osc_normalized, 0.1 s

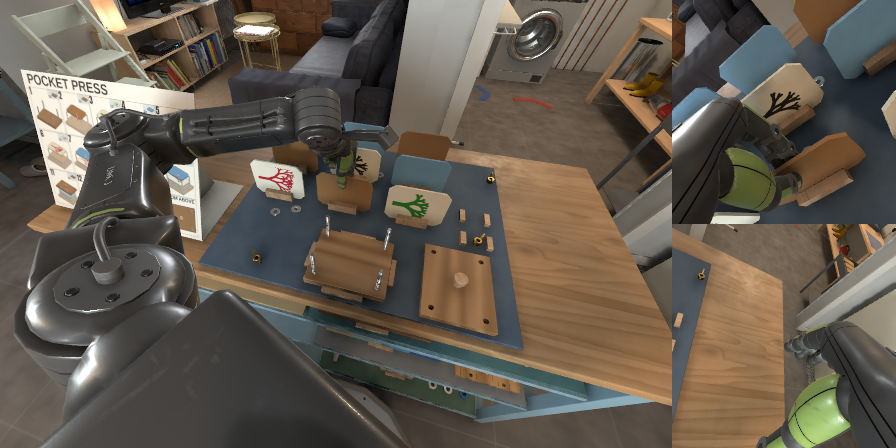R 457 -158 296, 0 0 -100, 100 0 0, 96, tips 15 -12 123, 21 106 124, 4 106 125, -13 107 122, -28 104 102. L 447 307 96, -1 -1 -100, -93 -37 1, 2, tips 15 -36 124, 24 -53 126, 7 -53 126, -10 -40 66, -21 -39 60. Base. Head 38 50. Camera 82 48 482, 51 39 -77, 61 -79 0

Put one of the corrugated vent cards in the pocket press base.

[0.000, 0.000, 0.000, 0.000, 0.000, 0.000, -1.00, 0.000, 0.000, 0.000, 0.000, 0.000, 0.000, 0.000, 0.000, 0.000, 0.000, 0.000, 0.000, 0.000, 0.000, 0.000, 0.000, 0.000, 0.000, 0.000, 0.000, 0.000, 1.00, 0.000, -0.034, -0.014, 0.000, 0.017, -0.007, 0.000, 0.013, -0.010, 0.000, 0.000, 0.000, 0.006, 0.000, -0.007, 0.000, 0.000, 0.000, 0.000, 0.000]
